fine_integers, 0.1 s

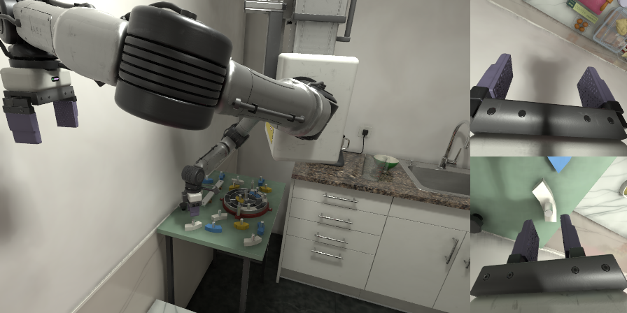R 361 -183 916, -1 0 -100, -39 92 0, 34. L 525 358 1427, 0 0 -100, 0 100 0, 94. Base. Camera 183 814 1572, 1 -93 -36, -100 -3 6
36115,-18279,91613,6258,-30718,28,3378,52518,35802,142679,-1,31412,-6,9400,0,0,0

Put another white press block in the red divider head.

36098,-18288,91114,6255,-30723,24,3378,52545,35804,142677,-2,31413,-12,9400,-1,-4,-3
